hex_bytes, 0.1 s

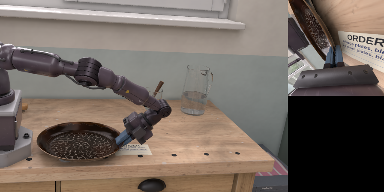R -33 552 1114, -73 68 -11, 67 73 9, 4. Camera 590, 3 32 95, 100 -9 0

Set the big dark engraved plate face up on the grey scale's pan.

8048018077EF7F880AD52
